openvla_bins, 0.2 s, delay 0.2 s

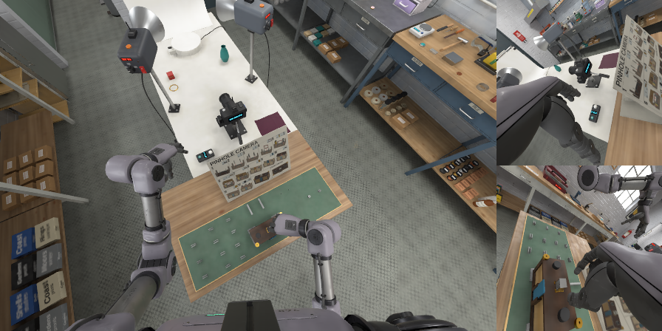R 123 269 713, -16 29 94, -98 -18 -11, 22, tips 15 21 124, 23 71 125, 5 43 74, -11 40 66, -27 38 59. L -286 -9 669, 0 36 93, -29 89 -34, 96, tips 15 12 123, 26 -105 124, 5 -106 125, -16 -106 122, -40 -102 103. Base. Head -3 69. Camera 939, 0 -36 -93

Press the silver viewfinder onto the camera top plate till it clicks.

128 129 131 128 128 128 58 128 128 128 128 128 128 128 128 128 128 128 128 128 128 128 128 128 128 128 128 128 255 128 128 128 128 128 128 128 128 128 128 128 128 128 128 128 128 128 128 128 128
